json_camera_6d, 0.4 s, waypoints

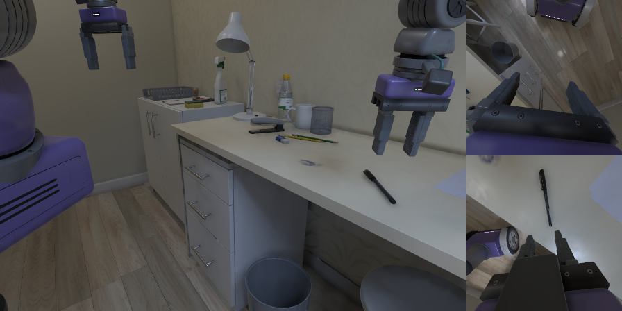R 288 -16 456, 3 89 46, 99 4 -13, 42. L -306 -229 642, 2 94 33, -98 -5 18, 94. Camera 257, -2 -94 -33
{"right": {"position": [0.288, -0.016, 0.456], "rotation": [0.132, -0.461, 0.878, 0.991, 0.037, -0.129], "gripper": 0.042}, "left": {"position": [-0.306, -0.229, 0.642], "rotation": [-0.188, 0.330, -0.925, -0.982, -0.045, 0.183], "gripper": 0.094}}

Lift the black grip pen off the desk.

{"right": {"position": [0.311, 0.019, 0.483], "rotation": [0.122, -0.477, 0.870, 0.992, 0.024, -0.126], "gripper": 0.042}, "left": {"position": [-0.306, -0.229, 0.642], "rotation": [-0.187, 0.329, -0.925, -0.982, -0.046, 0.183], "gripper": 0.094}}
